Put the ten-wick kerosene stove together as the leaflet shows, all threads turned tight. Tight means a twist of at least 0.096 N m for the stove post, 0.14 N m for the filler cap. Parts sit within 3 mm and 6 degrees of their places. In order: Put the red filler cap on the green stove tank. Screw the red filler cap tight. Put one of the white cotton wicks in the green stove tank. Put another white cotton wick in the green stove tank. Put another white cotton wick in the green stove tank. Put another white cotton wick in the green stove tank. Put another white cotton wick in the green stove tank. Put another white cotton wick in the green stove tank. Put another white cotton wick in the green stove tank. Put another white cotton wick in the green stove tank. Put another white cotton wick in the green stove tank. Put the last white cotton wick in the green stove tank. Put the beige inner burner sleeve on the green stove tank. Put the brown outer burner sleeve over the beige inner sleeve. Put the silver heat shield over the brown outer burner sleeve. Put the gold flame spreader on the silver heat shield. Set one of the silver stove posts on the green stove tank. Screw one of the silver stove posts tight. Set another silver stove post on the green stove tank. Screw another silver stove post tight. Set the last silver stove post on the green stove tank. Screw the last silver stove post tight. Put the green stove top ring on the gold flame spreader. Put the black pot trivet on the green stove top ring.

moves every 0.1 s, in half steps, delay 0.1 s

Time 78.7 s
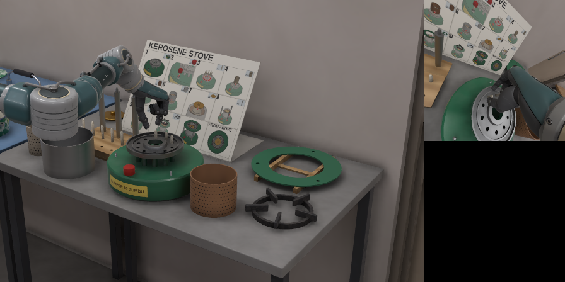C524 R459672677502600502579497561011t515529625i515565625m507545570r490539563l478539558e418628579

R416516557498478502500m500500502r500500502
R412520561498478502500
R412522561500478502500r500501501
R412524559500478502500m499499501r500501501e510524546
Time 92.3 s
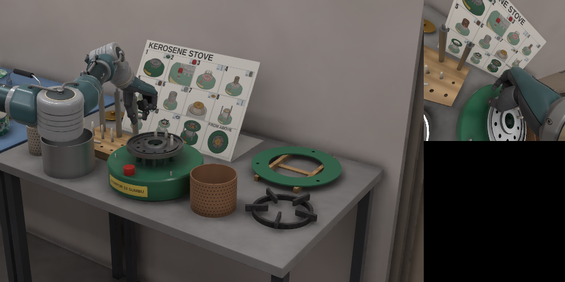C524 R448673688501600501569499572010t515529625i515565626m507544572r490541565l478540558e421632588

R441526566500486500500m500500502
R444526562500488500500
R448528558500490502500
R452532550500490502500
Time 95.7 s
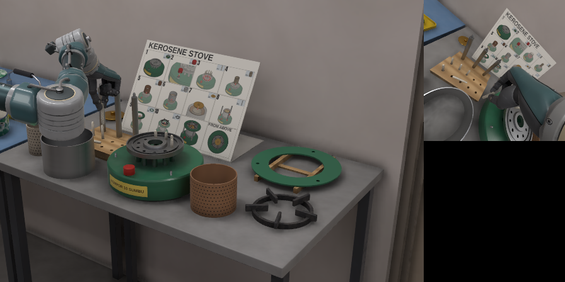C524 R426662682501600502553498585000t515537624i516556626m507544566r490542559l478541554e417625577

R518484409502492500500
R539484429502492500500
R564484458502492498500
R584486489502492498500
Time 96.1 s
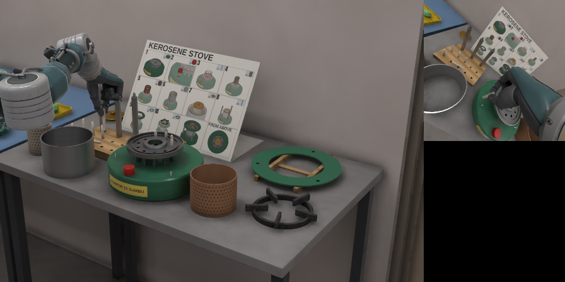C524 R434659666502600504548496588000t515537624i516556626m507544566r490542559l478541554e408614561

R594490510502492500500
R591498520502494500500
R575512519500494498500
R553530516
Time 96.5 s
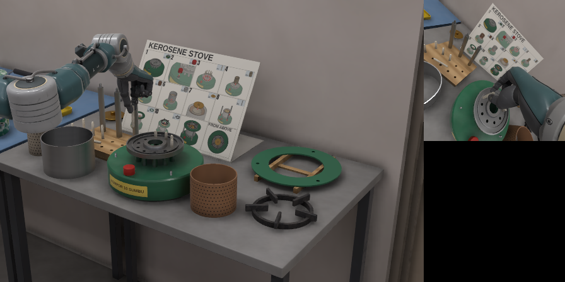C524 R453658669501600505543495590000t515537624i516556626m507544566r490542559l478541554e413619568

R530538509500498498500
R510534502
R500522500
R498510500
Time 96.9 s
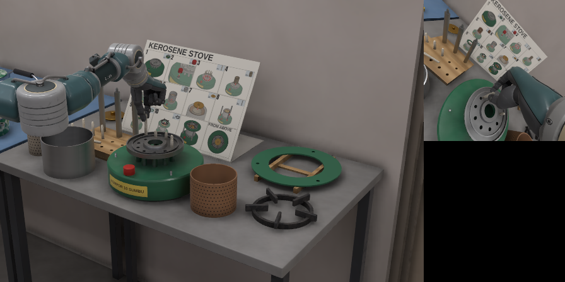C524 R458665670502600505542495590000t515537624i516556626m507544566r490542559l478541554e414621570

hold
Rt502506499
R496500500
hold
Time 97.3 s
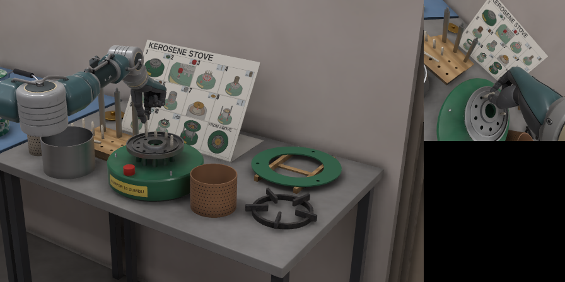C524 R458665670502600505542495590000t515537625i516556626m507544566r490542559l478541554e414621570

hold
R498502500502500498500
R496504500502500496500
R492506502502500494500
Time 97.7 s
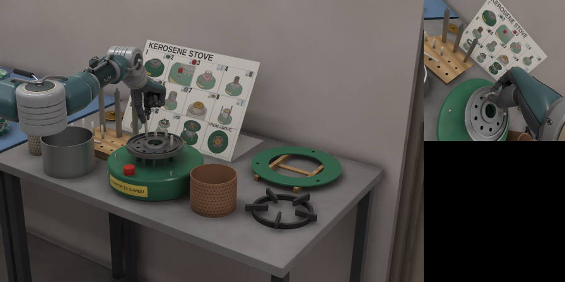C524 R457666670503600506542493590000t516537625i516556626m507544566r490542559l478541554e413621569

R492506502502500494500
R494506500502500496500
R498506500
R498508500
